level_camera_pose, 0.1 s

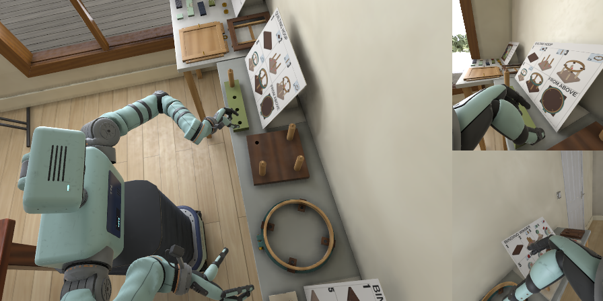R -47 698 18, 71 49 51, 57 3 -82, 81, tips 13 -10 103, 18 89 104, 3 90 105. L -54 916 566, 75 66 4, 5 0 -100, 27, tips 13 -12 104, 13 -66 105, 5 -37 62. Base. Camera 1874, -9 90 43, 99 10 0
R488675254571549551557503418081t500500500i500500500m500500500 L486729391575566504505500400027t500500500i500500500m500500500 B500500500

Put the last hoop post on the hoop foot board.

L482729404574566511515500401027
